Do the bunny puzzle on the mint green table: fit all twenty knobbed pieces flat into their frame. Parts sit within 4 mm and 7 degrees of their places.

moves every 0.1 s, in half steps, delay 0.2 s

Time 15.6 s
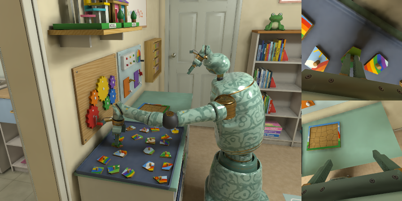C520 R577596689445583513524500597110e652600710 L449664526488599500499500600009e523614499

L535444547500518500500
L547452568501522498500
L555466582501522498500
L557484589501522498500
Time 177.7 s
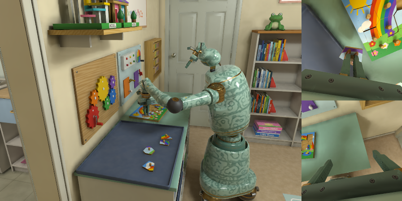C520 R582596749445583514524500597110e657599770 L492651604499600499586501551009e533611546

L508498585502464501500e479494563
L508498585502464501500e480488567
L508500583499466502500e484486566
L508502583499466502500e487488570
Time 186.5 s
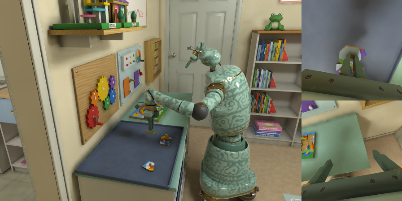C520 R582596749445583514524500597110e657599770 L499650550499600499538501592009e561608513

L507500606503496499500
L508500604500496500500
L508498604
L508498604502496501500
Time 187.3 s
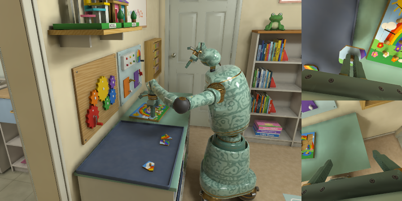C520 R582596749445583514524500597110e657599770 L503650594500600499533501594009e542607531

L510498604
L508498604502496501500
L508500604502496501500
L508500604502496501500
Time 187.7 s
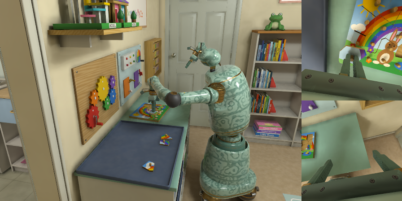C520 R582596749445583514524500597110e657599770 L505650617500600499531501595009e532604547

L508498604e482500593
L506500601501496503500e488504595
L507506599501496503500
L507512593502496501500
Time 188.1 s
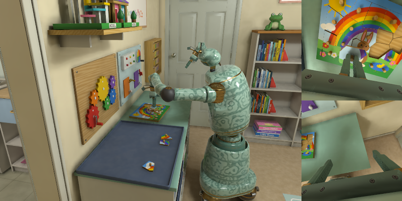C520 R582596749445583514524500597110e657599770 L507651643500600499527501596009e526603573

L505520575502496501500
L503526556
L503528530502498501500
L499526508
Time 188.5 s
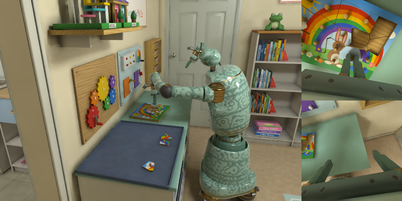C520 R582596749445583514524500597110e657599770 L508654659500600499525501597009e526604587

L501516498
L501504498
hold
hold
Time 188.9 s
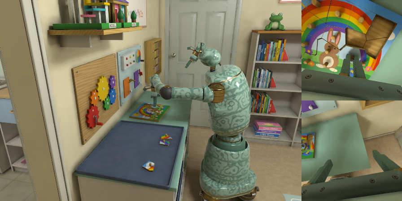C520 R582596749445583513524500597110e657599770 L508659662500600500524500597009e526607591

L501500498
L499504497
L499508497
L500510500
L503510499
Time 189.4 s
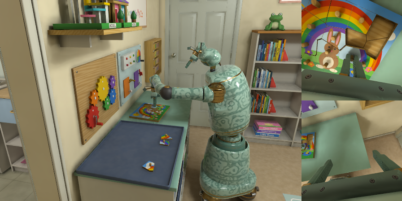C520 R582596749445583513524500597110e657599770 L508660661500600500524500597009e526608591

L505510497
L505508497500502500500
L504506499
L503502499
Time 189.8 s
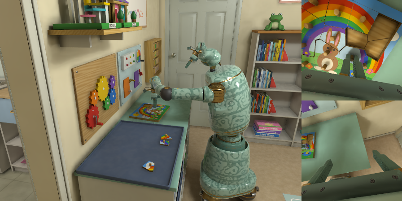C520 R582596749445583513524500597110e657599770 L509662661500600500524500597009e526609590

hold
hold
L500500500500500500517
hold
hold
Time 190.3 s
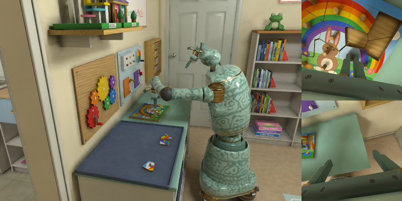C520 R582596749445583513524500597110e657599770 L509662661500600500525500597009e526610590

hold
L501496498
L501482498499502502500
L503464492499508502500
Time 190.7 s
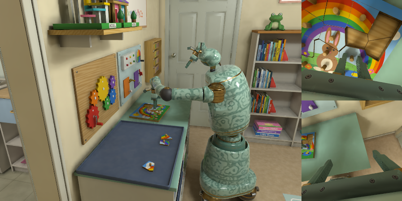C520 R582596749445583513524500597110e657599770 L509663661500600500525500597026e526610590

L506454468500520500500
L508450437501530498500
L512462413499536497500e497494415
L514476399498538499500
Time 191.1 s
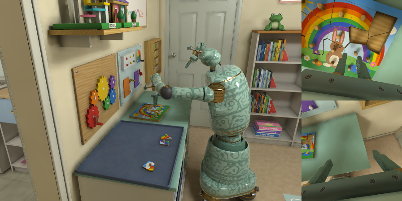C520 R582596749445583513524500597110e657599770 L509655656499600500535501594026e526606587

L516490394499538497500
L518496390499536497500
L516500389499536497500
L516502389499538497500
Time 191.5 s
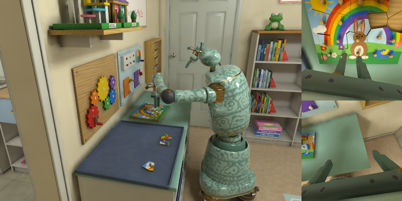C520 R582596749445583513524500597110e657600770 L512650634499600500560500580026e526606566

L516500389499538497500e543520403
L516500389498538499500e550520407
L518500390498536499500e555514411
L516500389497536497500
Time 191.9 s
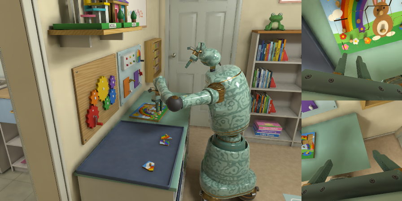C520 R582596749445583513524500597110e657599770 L515650610499600501580500560026e534609543

L515500391497538497500
L516500389498538499500
L516500389498538499500
L515500391499536497500
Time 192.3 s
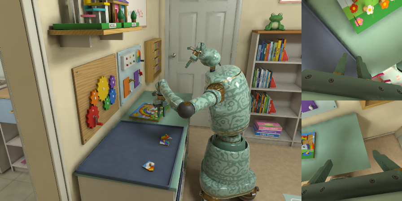C520 R582596749445583513524500597110e657600770 L518650583499600500595501532026e552611520

L515502391499536497500
L516504394498538499500
L514510408498538499500
L510514425500536500500
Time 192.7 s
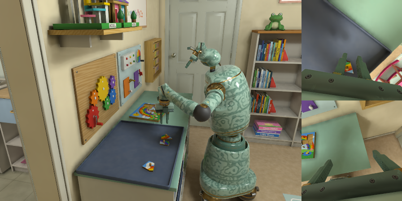C520 R582596749445583513524500597110e657600770 L521651559500600500600500504026e571608507

L507520446500532500500
L505522466498526499500
L504514482498516499500
hold
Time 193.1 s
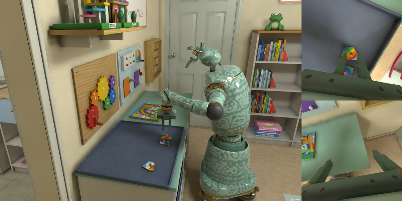C520 R582596749445583513524500597110e657600770 L522655547500600500598500480026e581605504

L500500500
hold
hold
hold
L497514501
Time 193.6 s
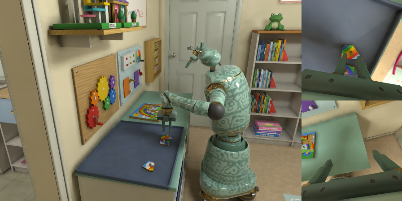C520 R582596749445583513524500597110e657600770 L522656546500600500597500478026e582604504

L496528501
L498530499
L500526500
L502516501
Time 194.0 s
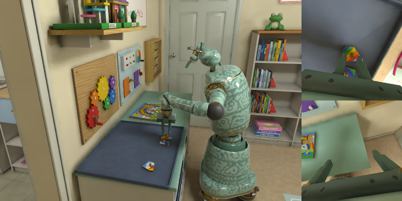C520 R582596749445583513524500597110e657600770 L522661546500600500598500478026e581605504

L502508501
L501504498
hold
hold
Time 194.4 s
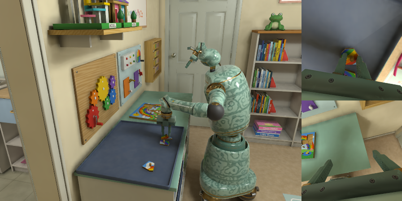C520 R582596749445583513524500597110e657600770 L522663547500600500597500478026e581605504

L502498501500500500474
hold
hold
hold
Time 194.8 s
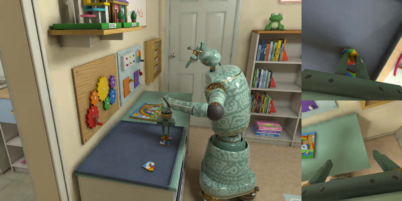C520 R582596749445583513524500597110e657600770 L522664546500600500597500478009e581605504

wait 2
L500484500500496500500
L499468504500490500500
L499460515500478500500
L498460527500466500500
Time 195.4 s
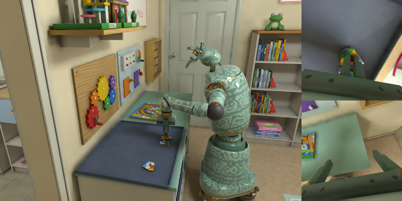C520 R582596749445583513524500597110e657600770 L522661546500600500598500480009e581605504

L492464544500462500500
L489470558500462500500
L489478566499462502500
L490486568501462503500
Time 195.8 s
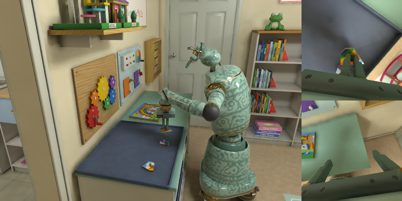C520 R582596749445583513524500597110e657600770 L520652556500600500600500509009e573608507

L489492572502462501500
L489496570500462500500
L489498570500460500500
L489500570502462501500e449498538
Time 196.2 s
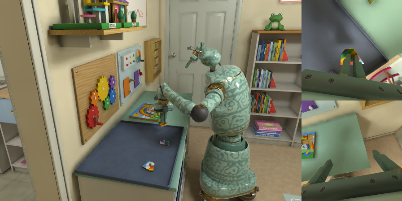C520 R582596749445583514524500597110e657600770 L518650569500600500594500533009e563611512

L489500570502462501500
L489498570501462503500
L489500572501460503500
L489500572502460501500
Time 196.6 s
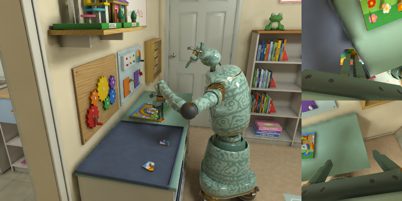C520 R582596749445583514524500597110e657599770 L516650585500600500581500559009e551611521

L489498570500462500500
L489498570500462500500
L489498570501462503500
L487500570501462503500
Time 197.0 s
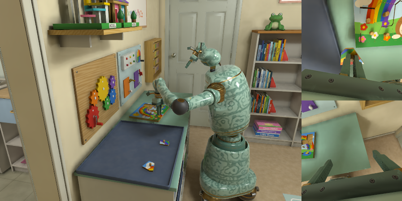C520 R582596749445583514524500597110e657599770 L513650601500600499559501580009e540610533

L489500570502462501500
L489498570502462501500
L489498570501462503500e475492561
L489498570501462503500e479494563
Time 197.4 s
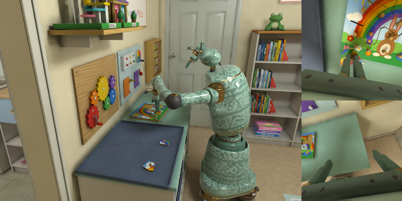C520 R582596749445583514524500597110e657599770 L511651617500600499533500594009e532607546

L489498570501462503500
L488498568501464503500
L487498570502462501500
L487498570502462501500
